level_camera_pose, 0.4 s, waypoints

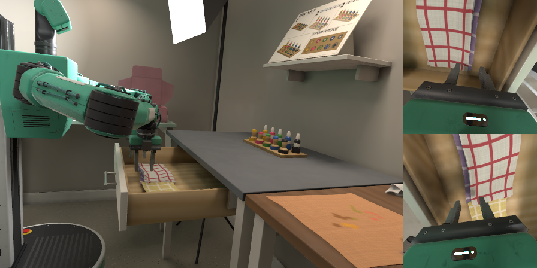R -191 304 933, 0 100 0, 94 0 33, 46. L -257 305 1109, 0 100 0, -95 0 -32, 46. Base. Camera 1040, 1 17 99, 100 -8 0
R452576483500600500594500533046 L436576527500600500405500468046 B500500500

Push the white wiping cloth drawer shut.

R459547486500600500594500533046 L443548530
